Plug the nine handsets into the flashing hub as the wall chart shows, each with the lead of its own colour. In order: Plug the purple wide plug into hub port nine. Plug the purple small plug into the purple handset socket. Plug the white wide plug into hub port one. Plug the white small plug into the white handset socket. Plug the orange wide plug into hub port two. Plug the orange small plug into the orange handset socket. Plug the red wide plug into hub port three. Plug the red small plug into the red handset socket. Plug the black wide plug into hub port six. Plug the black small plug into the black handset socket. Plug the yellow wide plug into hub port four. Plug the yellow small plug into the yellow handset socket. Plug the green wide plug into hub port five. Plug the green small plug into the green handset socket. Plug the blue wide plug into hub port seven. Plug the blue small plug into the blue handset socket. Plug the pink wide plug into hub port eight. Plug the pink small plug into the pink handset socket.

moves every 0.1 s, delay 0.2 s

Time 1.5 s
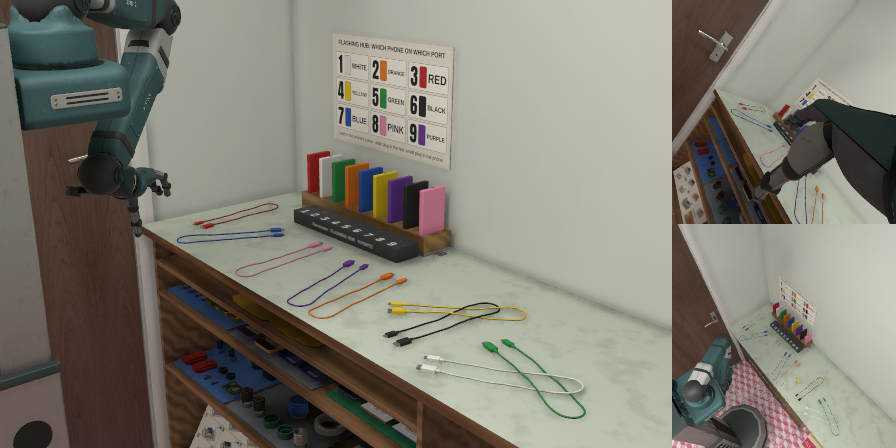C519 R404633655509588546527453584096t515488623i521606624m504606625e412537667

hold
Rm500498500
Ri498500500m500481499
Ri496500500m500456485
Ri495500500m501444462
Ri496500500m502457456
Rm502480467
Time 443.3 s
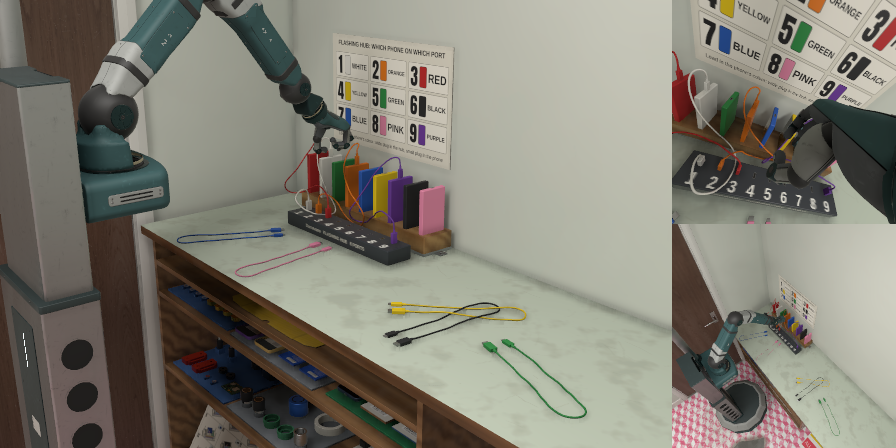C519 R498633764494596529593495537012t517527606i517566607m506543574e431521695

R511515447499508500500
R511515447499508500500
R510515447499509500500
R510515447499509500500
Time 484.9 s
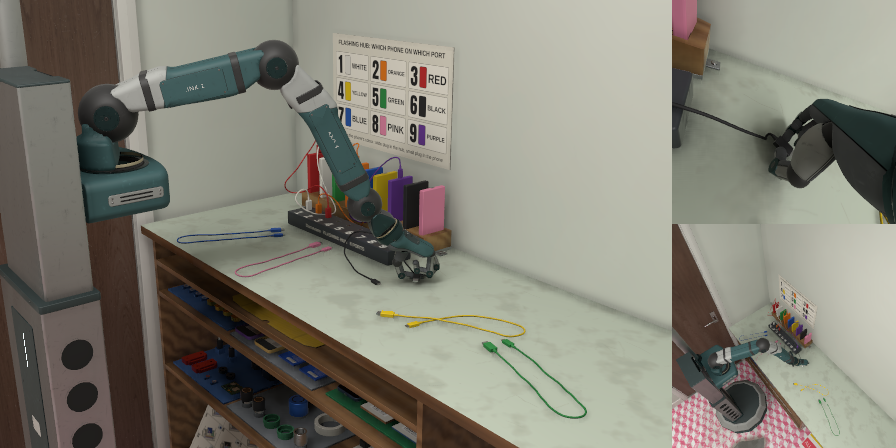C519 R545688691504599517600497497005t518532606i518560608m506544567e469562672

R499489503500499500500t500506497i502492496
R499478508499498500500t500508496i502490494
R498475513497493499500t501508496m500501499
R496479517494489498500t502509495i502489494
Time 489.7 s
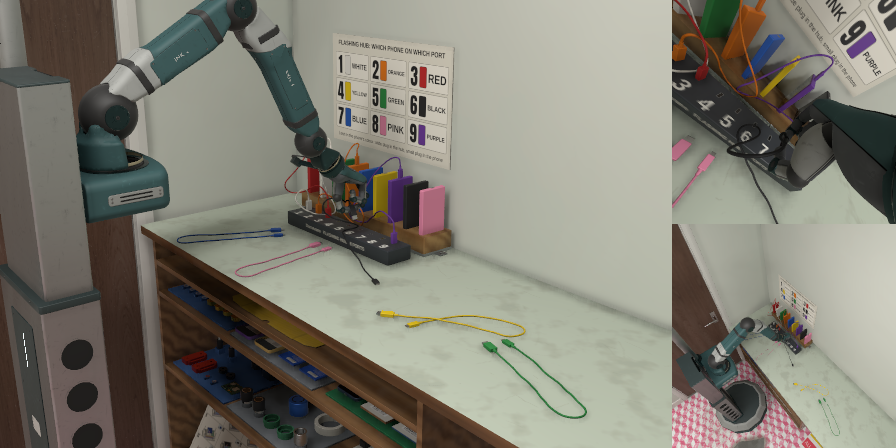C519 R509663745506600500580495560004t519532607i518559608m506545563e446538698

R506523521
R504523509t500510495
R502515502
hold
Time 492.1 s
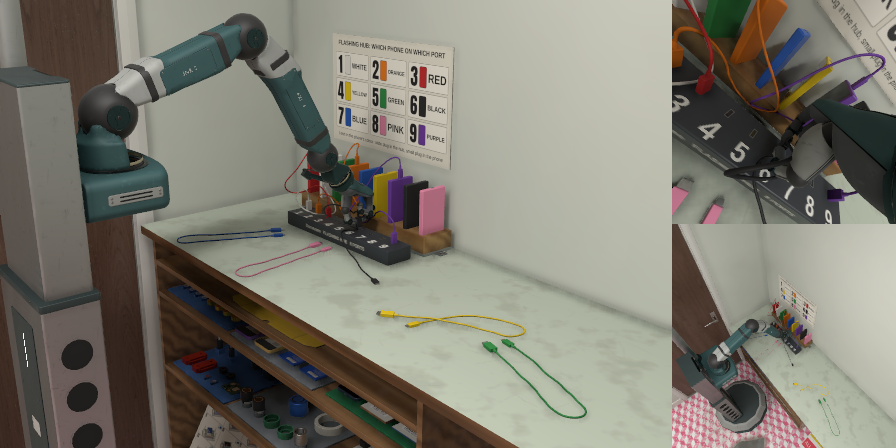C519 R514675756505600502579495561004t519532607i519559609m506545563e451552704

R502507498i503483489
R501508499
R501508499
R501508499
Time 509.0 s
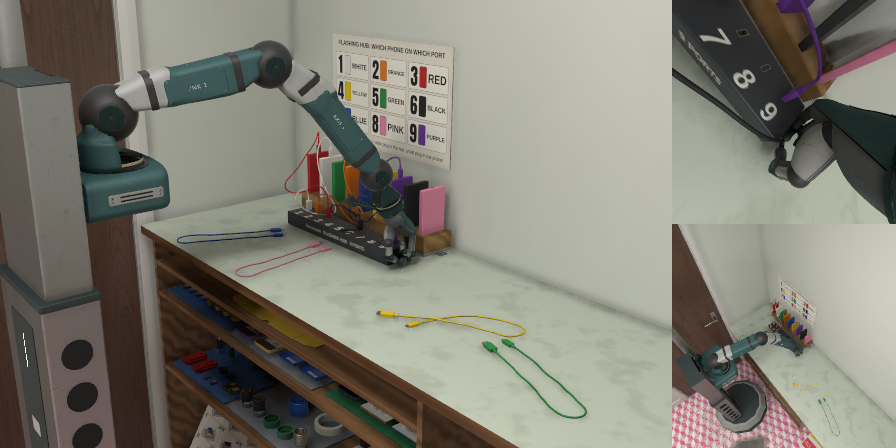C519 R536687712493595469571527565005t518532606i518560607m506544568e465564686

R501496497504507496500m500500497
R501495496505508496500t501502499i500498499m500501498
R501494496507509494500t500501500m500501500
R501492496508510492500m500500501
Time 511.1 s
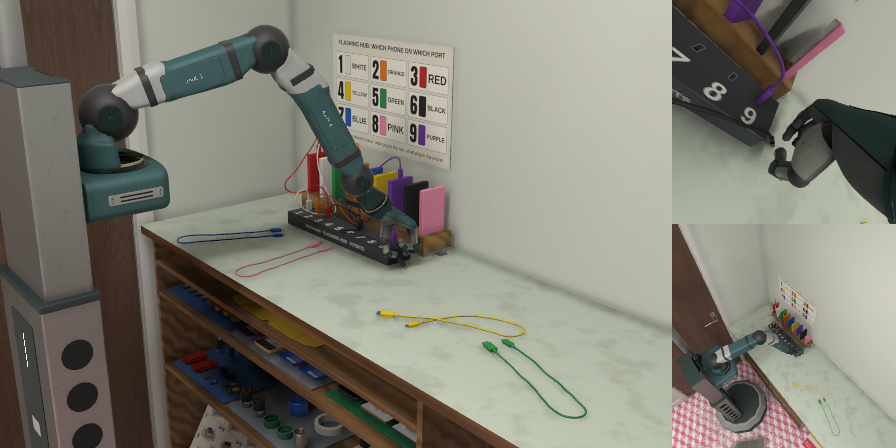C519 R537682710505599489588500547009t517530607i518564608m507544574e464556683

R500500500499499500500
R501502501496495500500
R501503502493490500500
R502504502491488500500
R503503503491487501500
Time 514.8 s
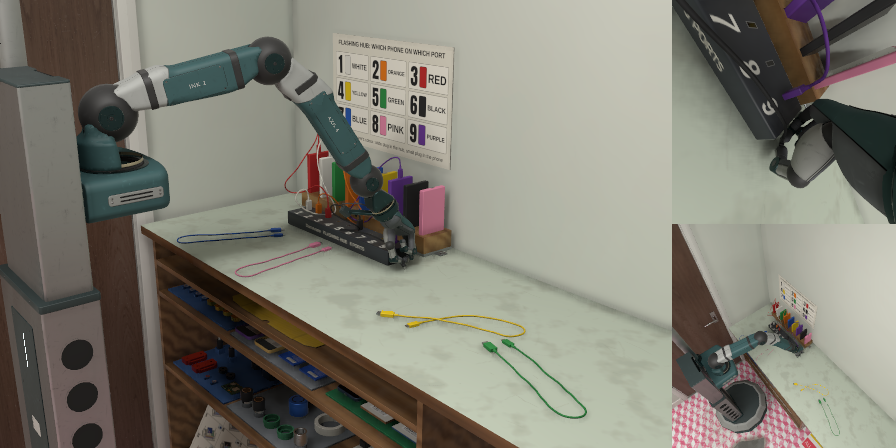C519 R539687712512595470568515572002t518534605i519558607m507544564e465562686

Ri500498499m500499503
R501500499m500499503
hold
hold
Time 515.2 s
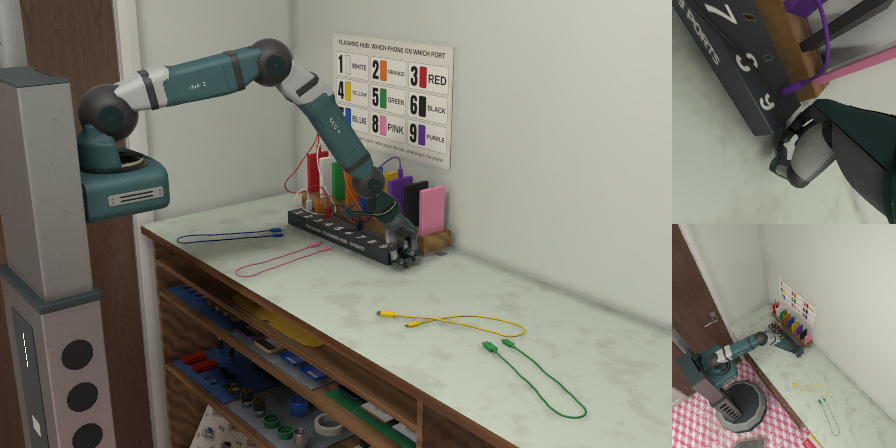C519 R540687711512594469568515572002t518534606i518558607m507544564e465563685

hold
Rt500501500i500499500
Rt500500499i500499500
Rt500498500i500502500
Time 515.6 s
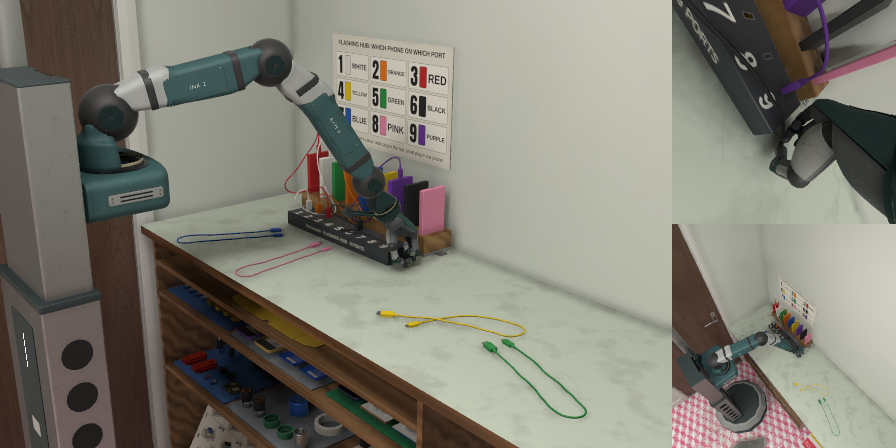C519 R540687711512594469568515572002t518534606i518558607m507544566e465563685

Rt500495500i500504500
Rt500495501i500505500
Rt500497500i499504500m500500501
Rt500499500i499503500m500500504
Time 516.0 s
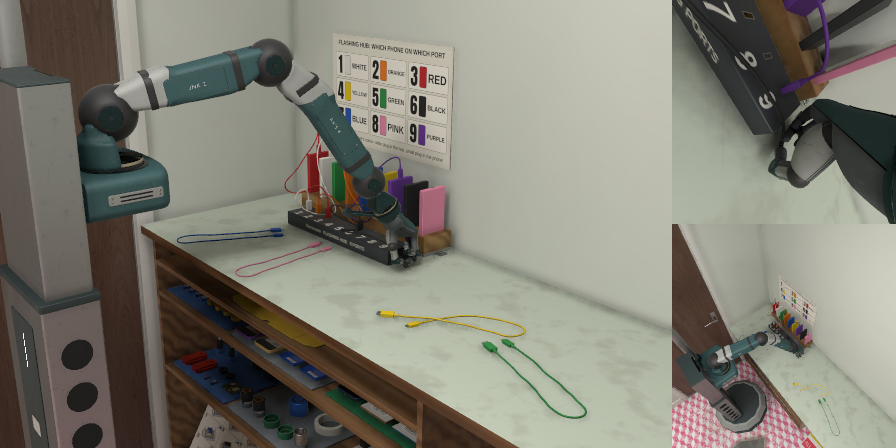C519 R540687711512594469568515572006t518531605i518561607m507544566e465563685

Rm500500506
R500500500502504500500t500500501m500500506
R500500500506509499500
R499500499509513498500
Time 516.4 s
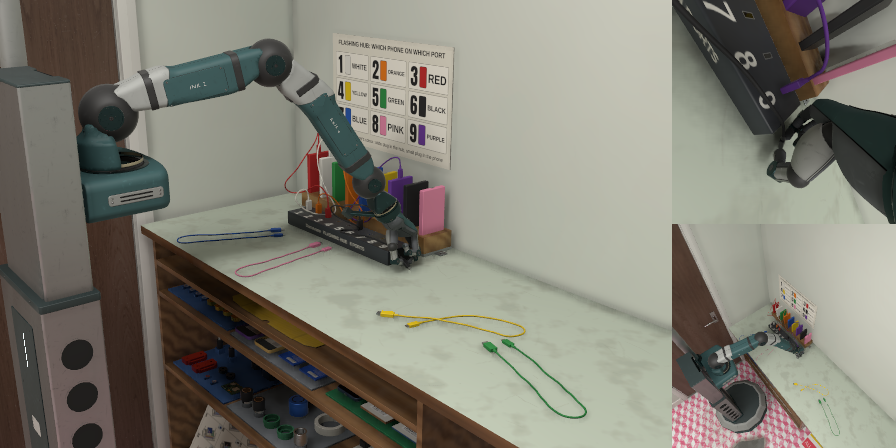C519 R540687711511595470570514570010t518529606i518565608m507544572e465563685

R499501499510514498500
R500501500508511498500m500500501
R500501500504505499500
hold
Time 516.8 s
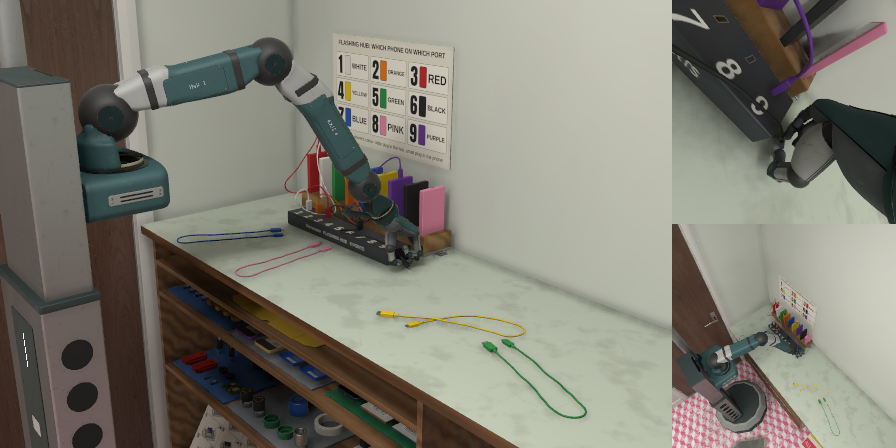C519 R540687711509598480581505559010t518529607i518565608m507544573e465562684

hold
R500500501496494499500t499501500i500499500
R499500502493489497500
R499500503492487496500t500501500
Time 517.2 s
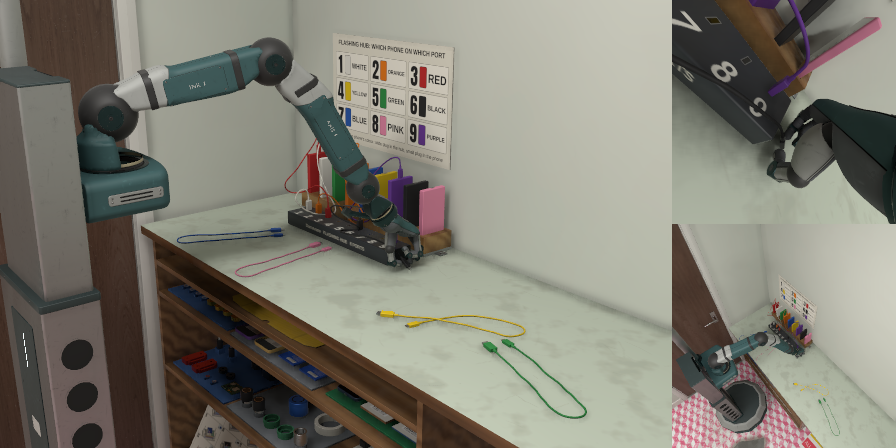C519 R540687711510597480580504560010t518529607i518565608m507544574e465562684

R499499503492488497500
R499500502495492498500
R500500501
hold
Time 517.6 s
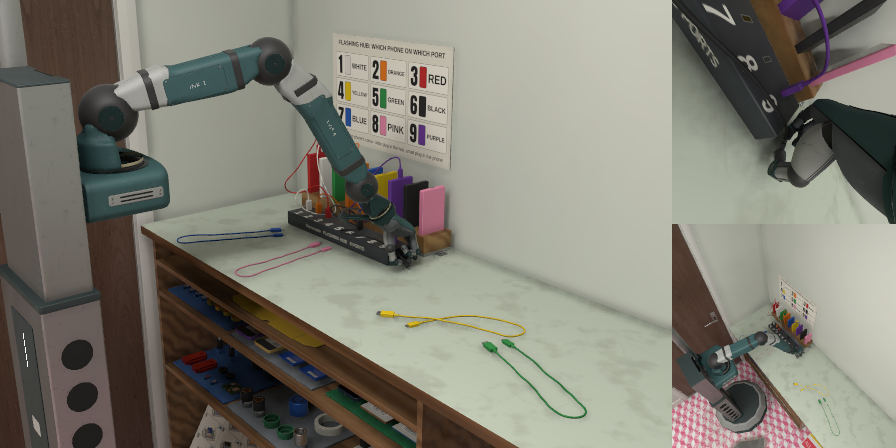C519 R540687712518595473570507571009t518530607i518564608m507544574e465562685

Rt500504500i501495500
hold
Rt500504500i501495500
Ri500495500
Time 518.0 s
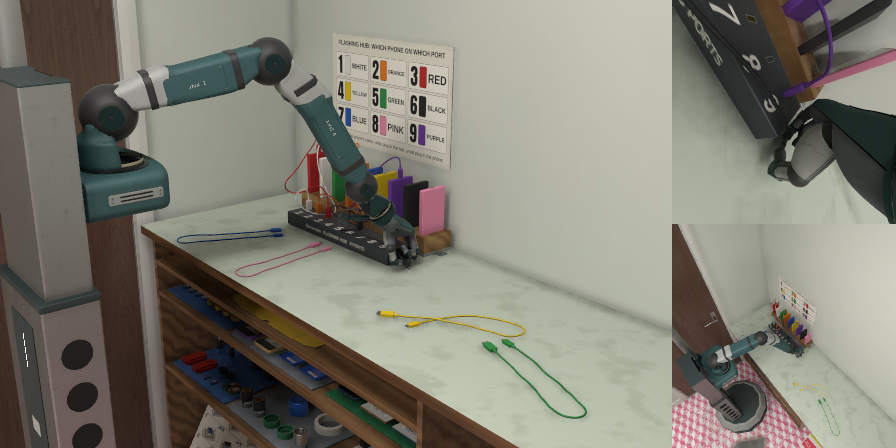C519 R540687712519594473570507572005t518532607i518561608m507544574e465562686

Rt500500499i500499500
Ri500498499m500500499
Rt501502497i501497497m500500497
Rt500502498
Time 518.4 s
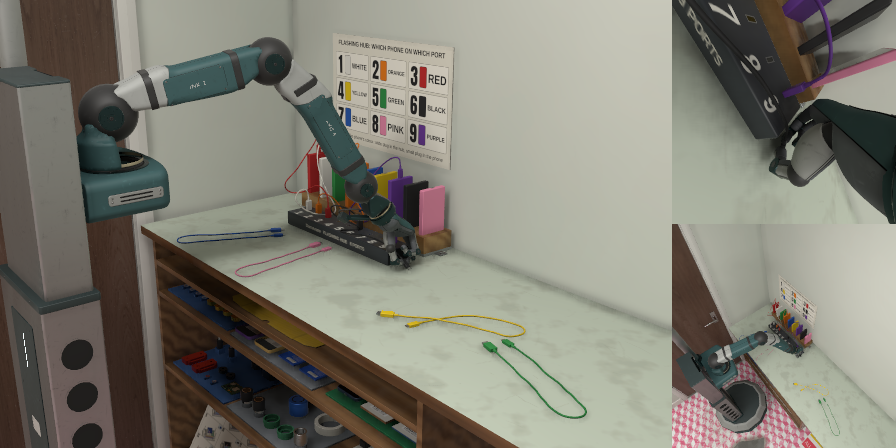C519 R540687712519594473570507572003t518533607i518559608m507544574e465562686

Rt500504498i501496498m500500497
R500499500t500503500m500500497
R500498500m500500497
R500496500i500495498m500500497
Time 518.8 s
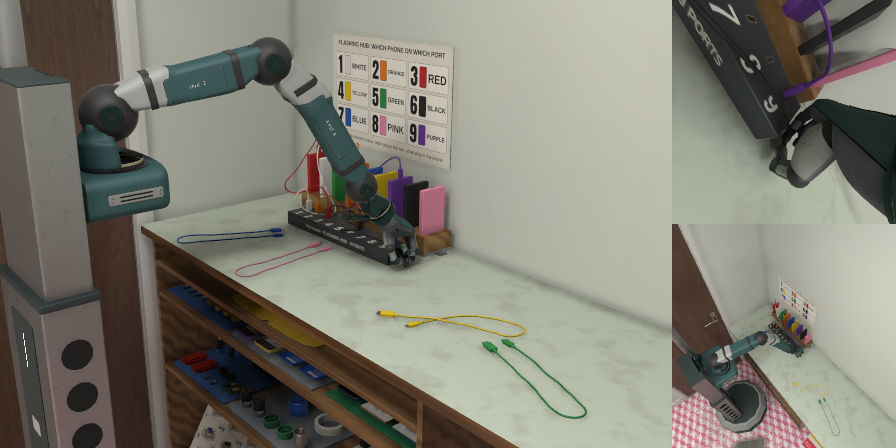C519 R540687712519594473570507572002t518534605i519558607m507544570e465562685

R500496500m500500497
R500496499
R501495499t500504498m500500497
hold
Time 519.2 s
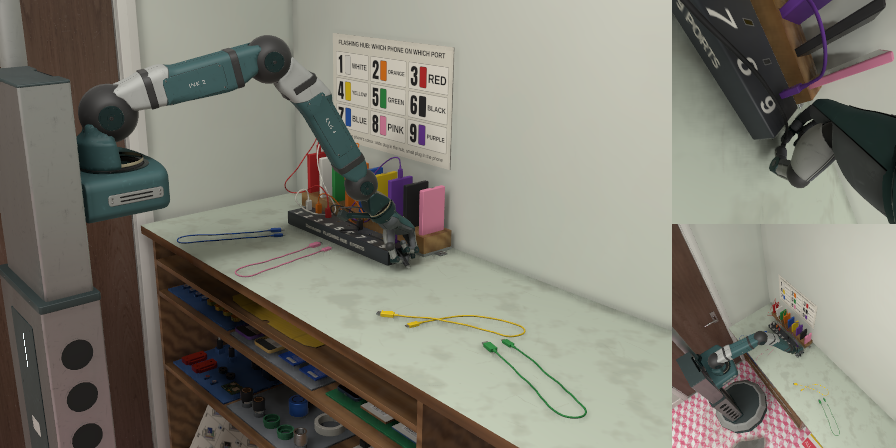C519 R540686712519594473570507572002t518534606i518557608m507544567e465561685

hold
Rm500501498
hold
R500498500501501500500t500505498i501495498
R498489500505506500500t501508496i502491496
R497478500508511501500t501510495i502490494
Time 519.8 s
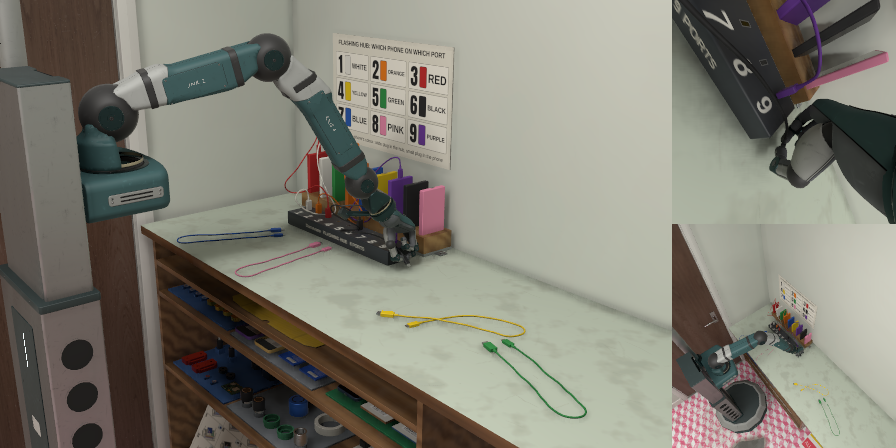C519 R540685712519594472570507571002t518534606i518557608m507545563e465560685

R495470501510512501500t501511495i502489494
R494466502510511500500
R493460504507508501500
R492455507504504501500
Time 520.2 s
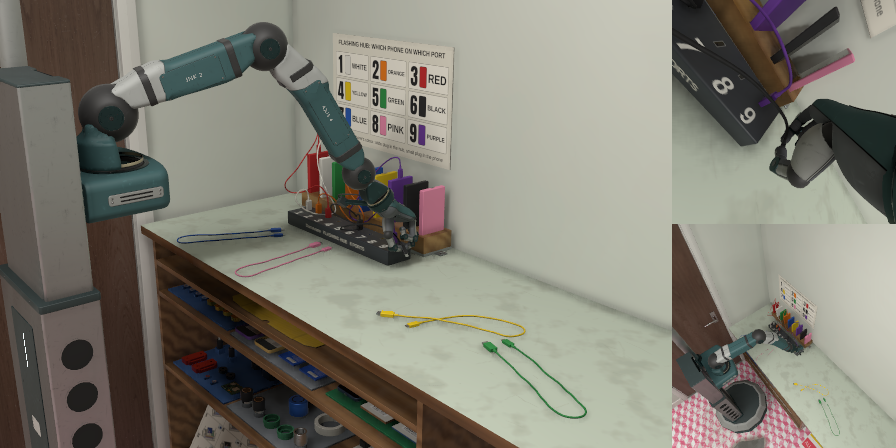C519 R539675712515597482580499561002t518534606i518557608m507545563e461550684

R493453512502501501500
R495455518502499501500
R498458526502499501500
R501462532502499502500
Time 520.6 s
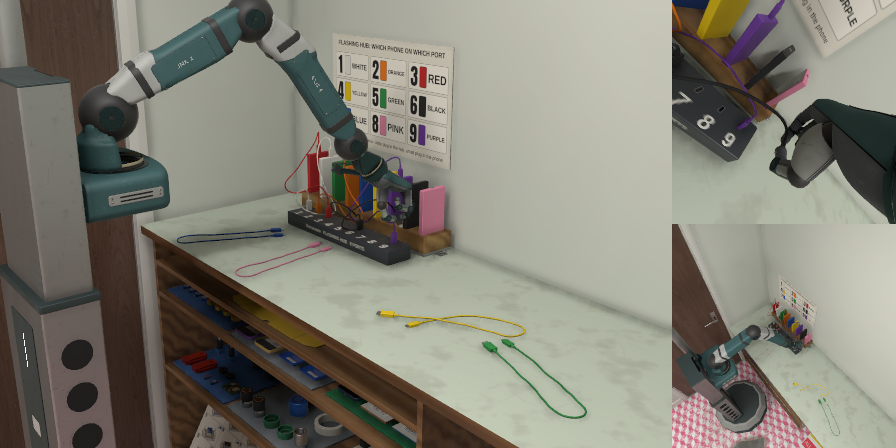C519 R536658716513598487583496556002t518534607i518557608m507545563e455538683

R507467537503498502500
R513474540
R520485541502498501500
R525495540502498501500
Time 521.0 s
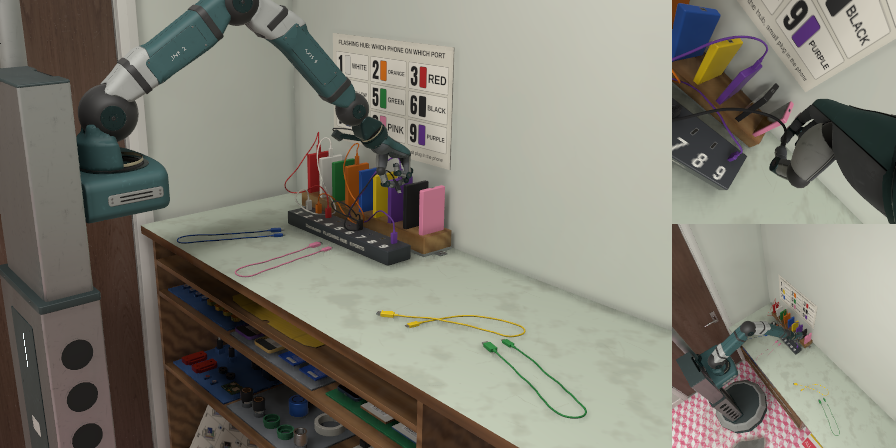C519 R536642729512599491581496558002t518534607i518557608m507545563e449532686

R527503536
R524508530502499500500
R519512521
R514514514
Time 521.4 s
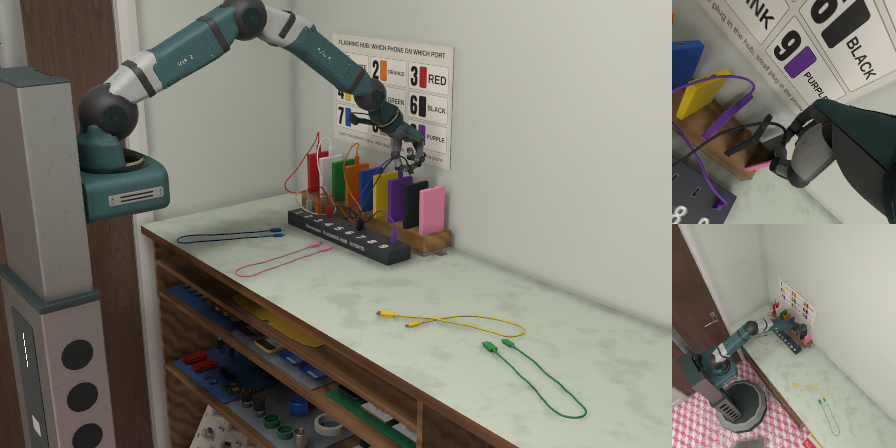C519 R546638745510599493580496560002t518534607i518557608m507545563e453542692

R507510507
R502504502
hold
hold
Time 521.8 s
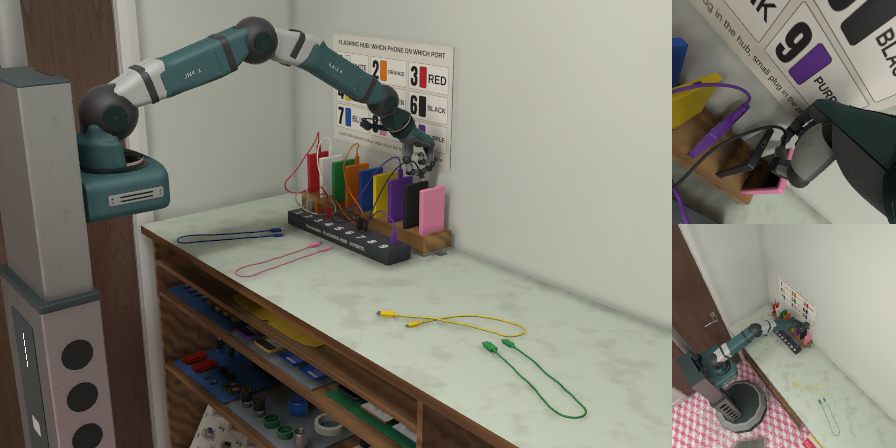C519 R552643752510599494580496560002t518534607i518557608m507545563e457553696

R495501506t501512494i503488493
R491502512501500501500t501513493i503487492
R489502514502500501500
R491503512
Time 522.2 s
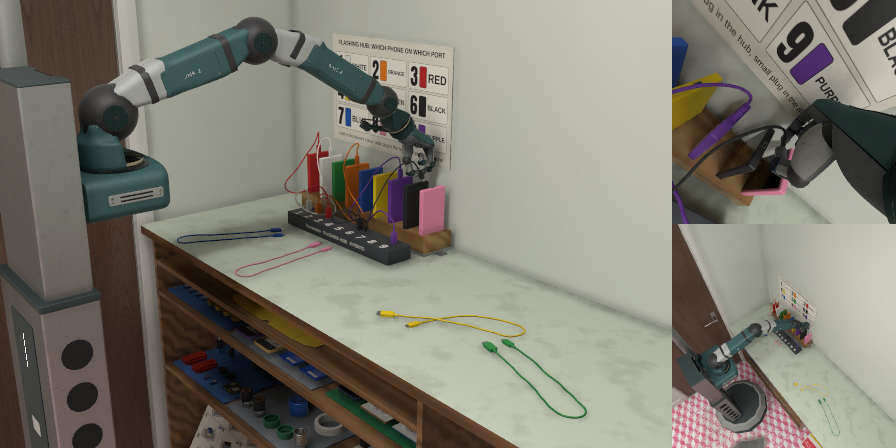C519 R552643753510599495580495560002t518534607i518557608m507545563e457553696

R495504507
R498505503500500501500
R500505500
R501504498500500500500
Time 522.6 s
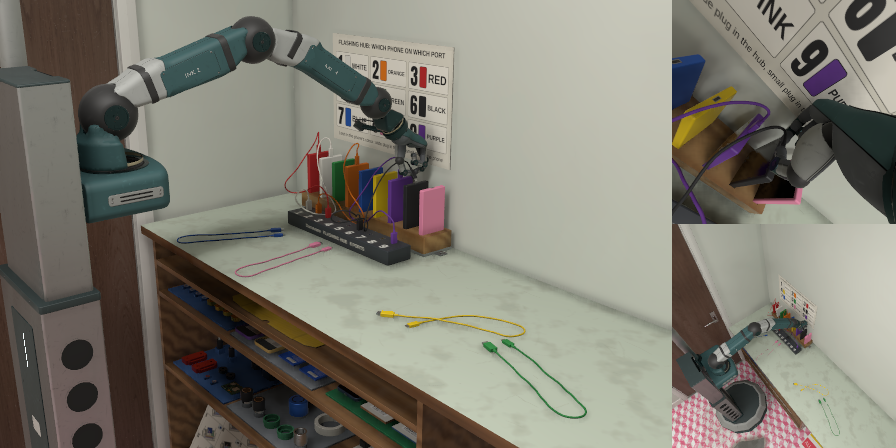C519 R548645758509600497580495560002t518534607i518557608m507545563e456553698

R502502496
R503502495
R504501495499500500500
R504501495
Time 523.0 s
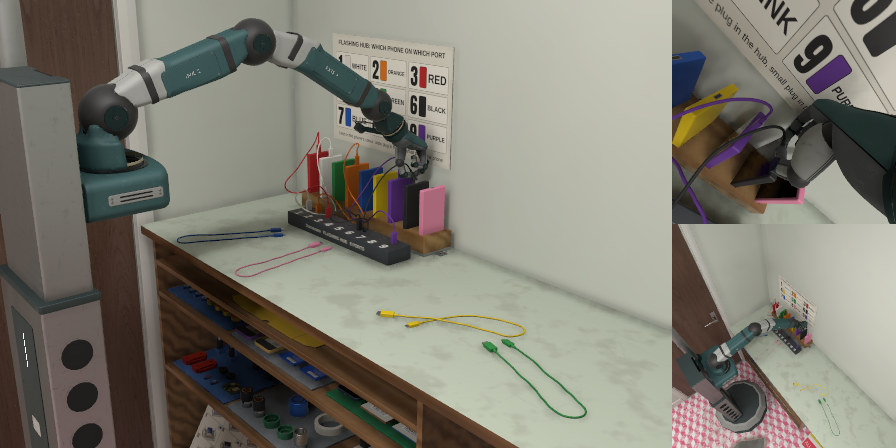C519 R548646757509600496580495560002t518534607i518557608m507545563e456554698

R504501494
R504501494500500499500
hold
hold
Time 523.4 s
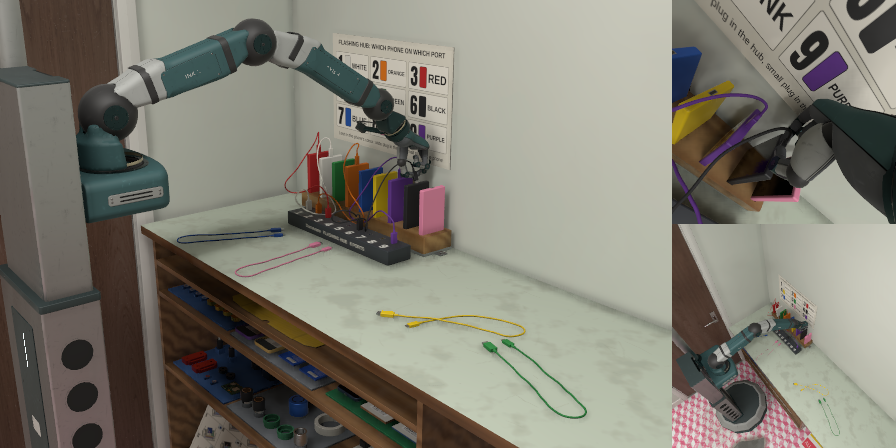C519 R550645755509599496580495560002t519534606i518557608m507545563e456554697

hold
hold
R502503498t499512494i503488492
R503504498t499511495i503489493
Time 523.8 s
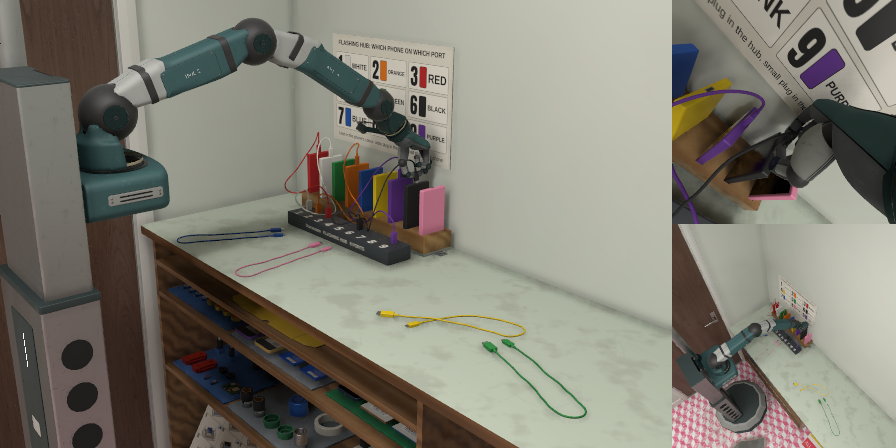C519 R550645755510599496580495560002t519534606i518557608m507545563e456553697

Rt498510496
R502504498i501490494
R501504498t501509497i495493496
R502504498
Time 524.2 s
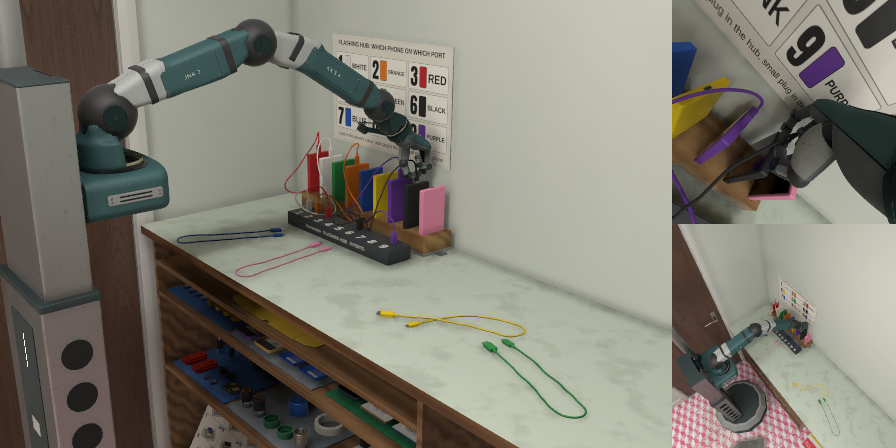C519 R551645755510599496580494560001t517534606i526555607m507545563e457554697

R501504498t503509496
R501504499
R500504500
R499505501
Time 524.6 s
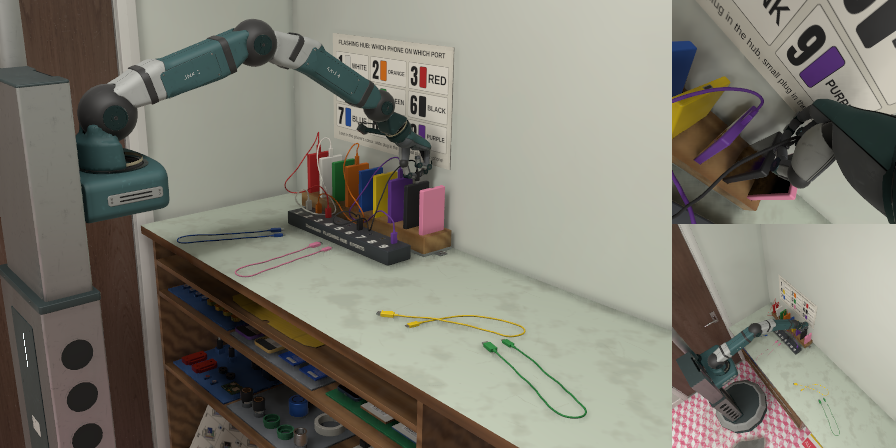C519 R550646755511599496580494560002t517534607i520557608m507545563e457554697

hold
hold
hold
R501505499498498500500t502513493i501488493
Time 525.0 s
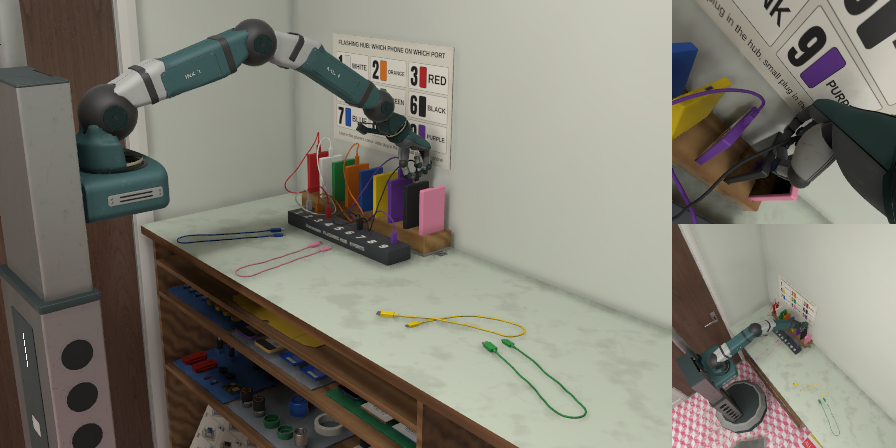C519 R550646755510599496580494560002t517534606i520557608m507545563e457554697

R501505499497497499500t503517491i502484491
R501506500
R501506499499499500500i500484490
R501507498
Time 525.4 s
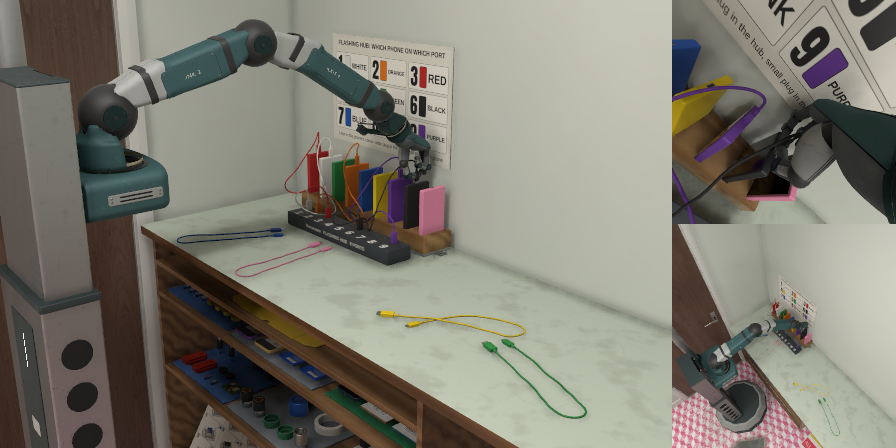C519 R550646755512599494578494562001t517534606i521557608m507545563e457554697

R502508498
R502508498
hold
hold
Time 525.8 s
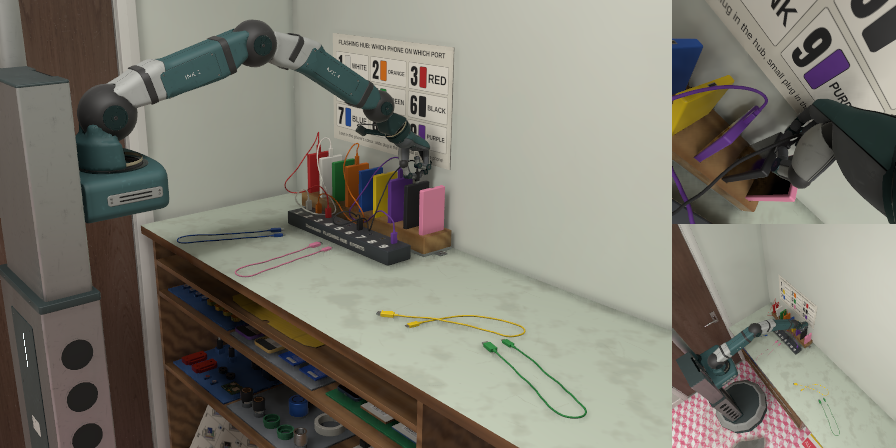C519 R550646755512599494577494563002t516534606i518557608m507545563e457554697

R502508498
hold
R501508499
hold
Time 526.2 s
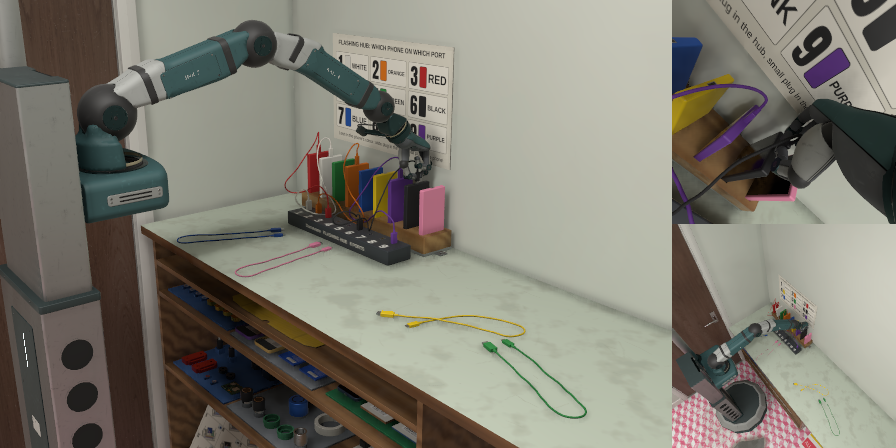C519 R551646755512599494578494563002t517534606i518557608m507545563e457555697

hold
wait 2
R501508498500501501500
hold
R501509498
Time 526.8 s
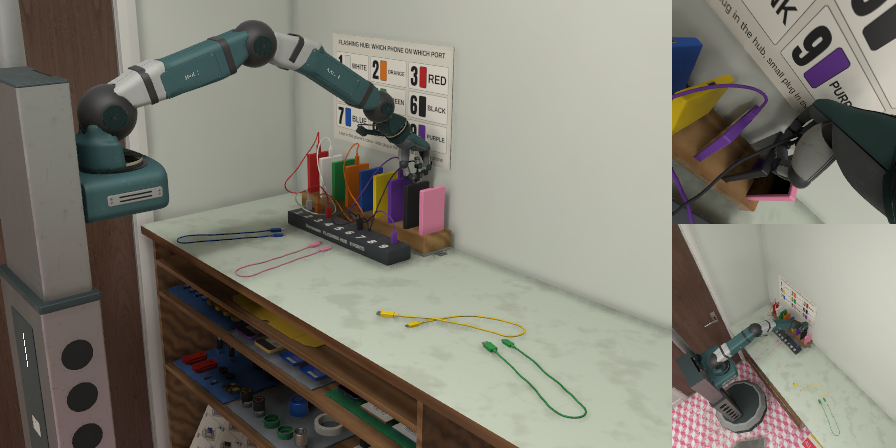C519 R550646755512599494578494563002t517534606i518557608m507545563e457555697

hold
R501510498
hold
hold
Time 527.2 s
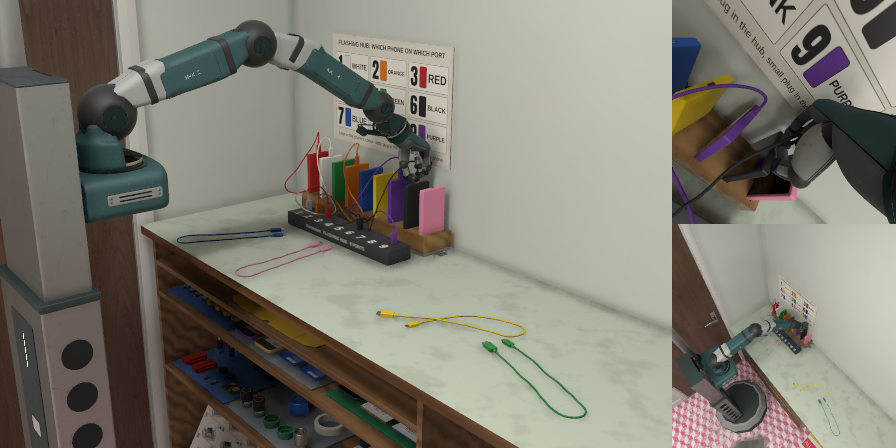C519 R550646755512599494578494562002t517534606i518557608m507545563e457555697

R501510499
R500510499
hold
R501510499
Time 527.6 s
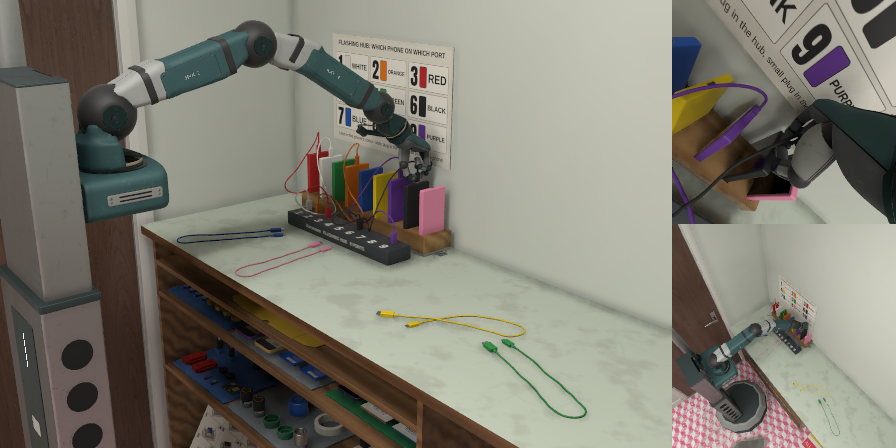C519 R550646755512599494578494562002t517534606i518557608m507545563e457555697

hold
R501510498
hold
hold
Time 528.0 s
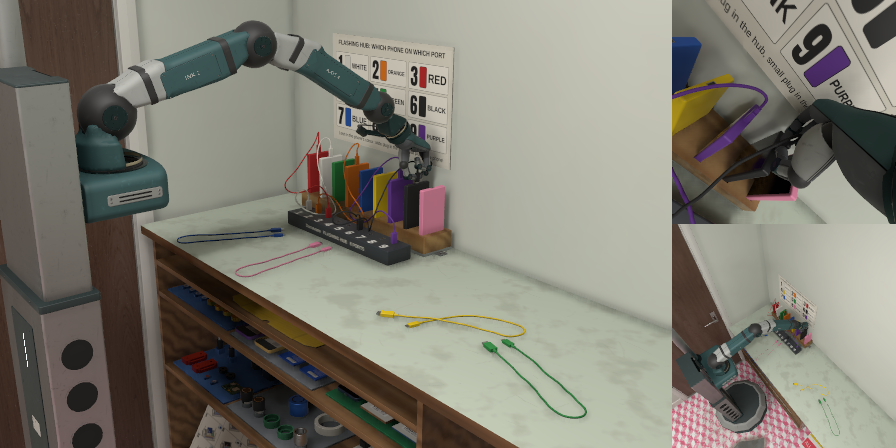C519 R550646755512599494578494562002t517534606i518557608m507545563e457555697

hold
R500510499
hold
R500511499
hold
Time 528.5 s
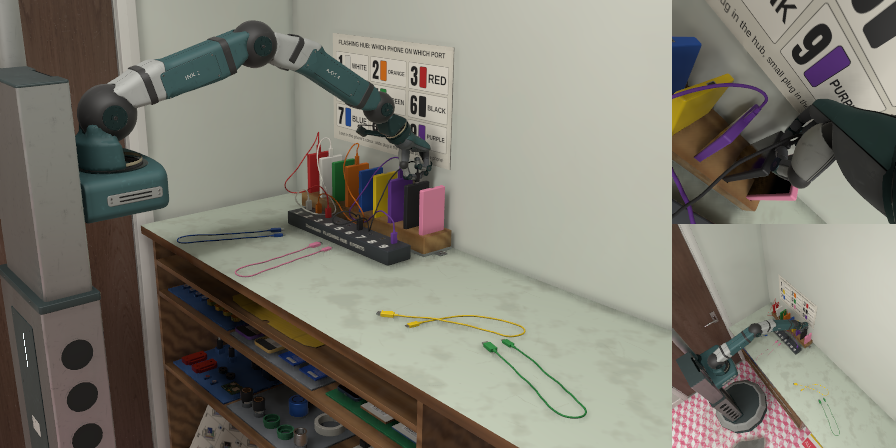C519 R550646755512599495578494562002t517534606i518557608m507545563e457555697

R500508498
hold
R501509498
hold
R500509498
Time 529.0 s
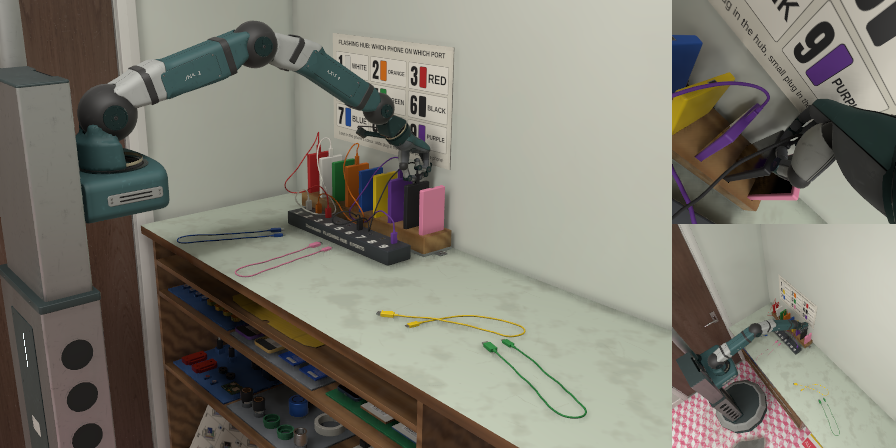C519 R550647755512599494578494562002t517534606i518557608m507545563e457555697

hold
hold
R500504499500501502500
R501501500501502502500
R501500500501502501500t502513494i502488493m500500502
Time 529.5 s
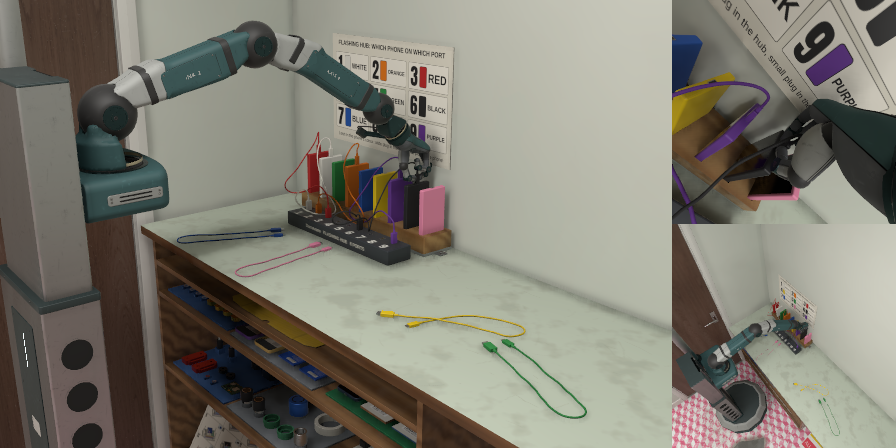C519 R550647755512599495578494562002t517534606i518557608m507545563e457555697

Rt502505498i501498497m500499507
Rt501499500i500504499
Rt501498500i500505499m499500507
Rt500497501i499506500m499500505
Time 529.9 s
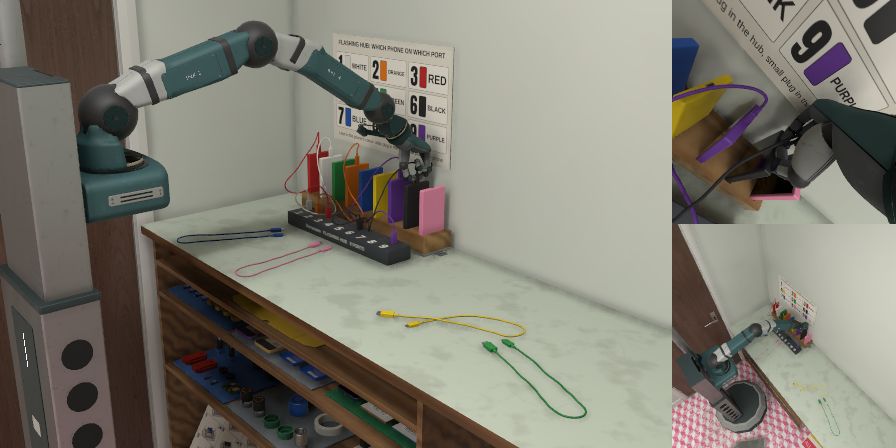C519 R550647755510599495580495560001t517534606i518557608m507544567e457555697

Rt500498500m499500505
Ri499506501m500501505
R503498500m500500503
R506494495m500500501
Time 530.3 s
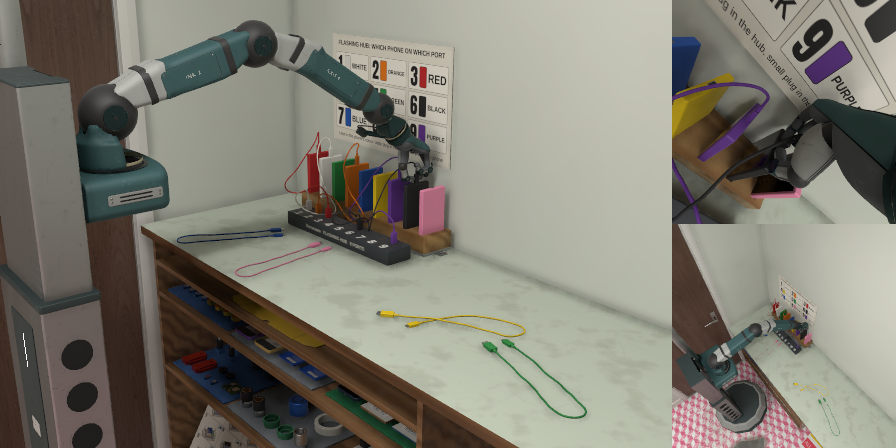C519 R550648754510599495580495560005t518531606i518560607m506543574e457555697

R508487490499500500500i499505501m500500499
R505477487499500500500
R498469486499500500500
R491466480499500499500
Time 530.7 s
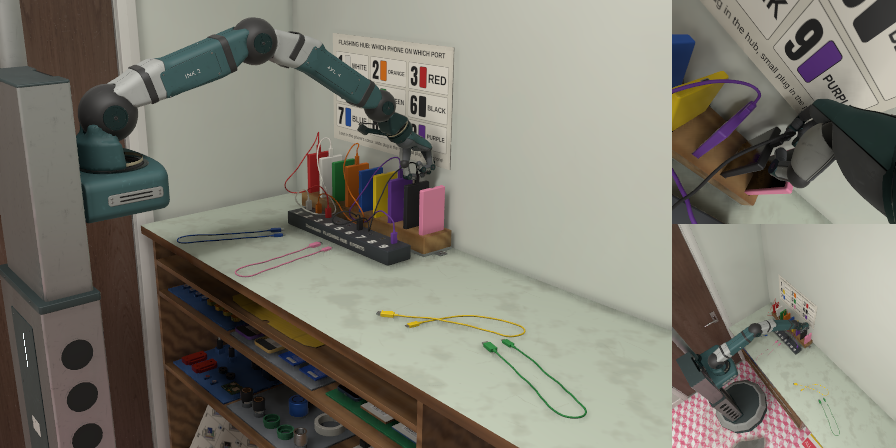C519 R551644752511599494579495560007t518531606i518563608m506544575e457553696

R488466472498500498500t499494500i499505499
R488475462497500498500t500493501i500504500
R489487454496500497500
R489502451496500497500t500498500
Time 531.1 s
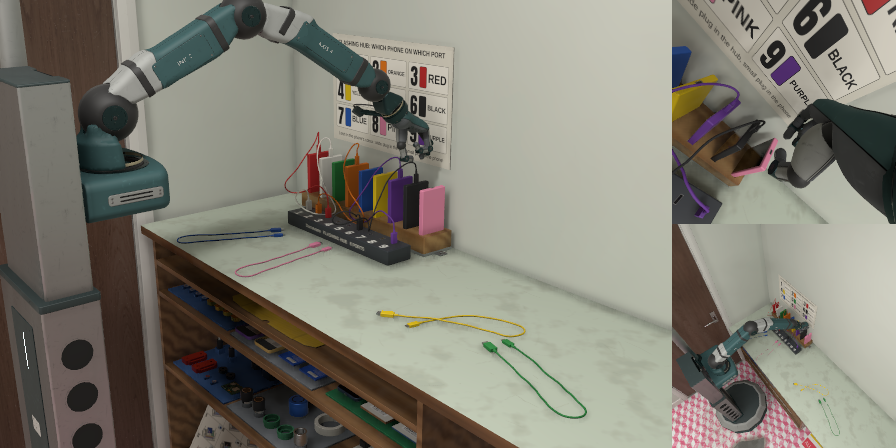C519 R548630742514599492579494561012t517529606i517568608m506544574e452539691

R489514452496501497500
R490522453496501497500
R491526454495501497500
R491527455495501497500
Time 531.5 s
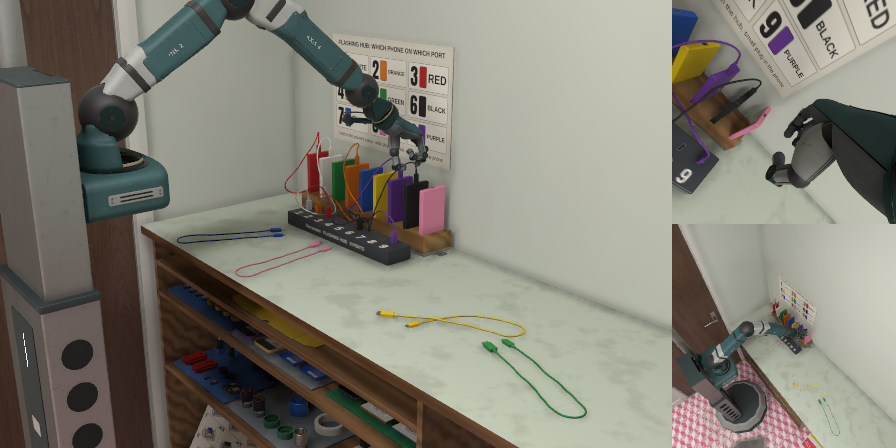C519 R543632722519597487579493560016t517525606i517569608m506544574e448529682

R491527455495501497500
R490527455495501497500
R490528455495502497500
R490528455496502497500
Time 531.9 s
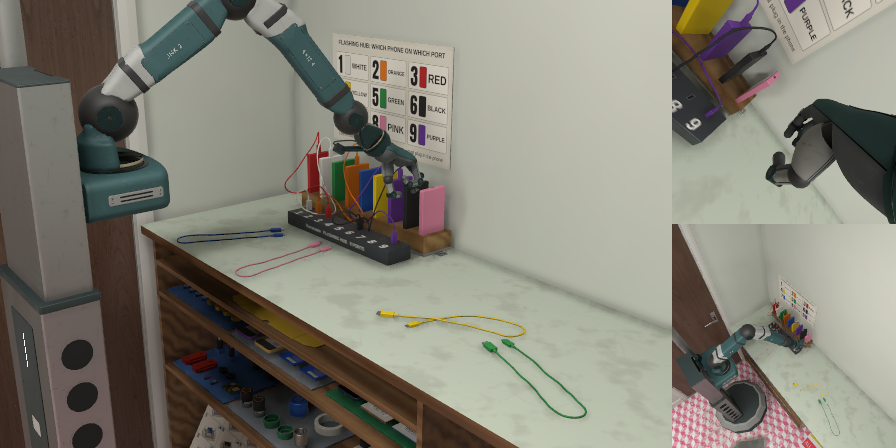C519 R539644702523595480580493560016t517525606i517569608m506544574e450528676

R491527455495503497500
R491527454495503498500
R490527454495503498500
R490527455495503497500
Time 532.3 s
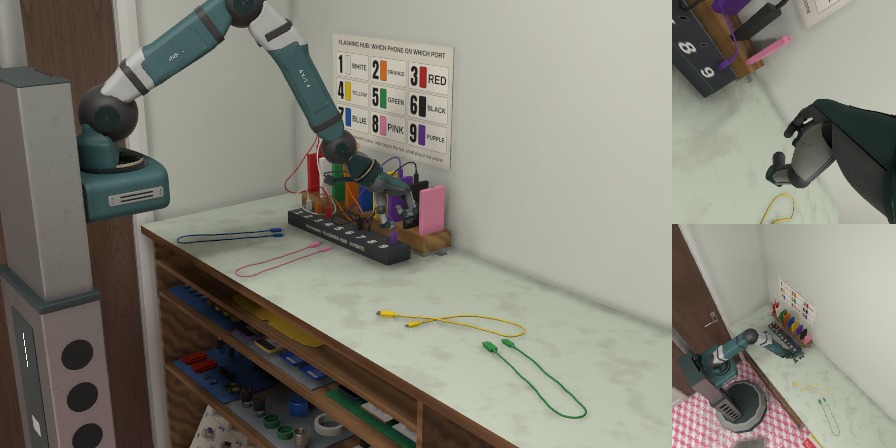C519 R535657681527592472582494557016t517525606i517569608m506544574e455533668

R490527455495503497500
R490527455494503498500
R491526456494503499500
R491523461495503499500
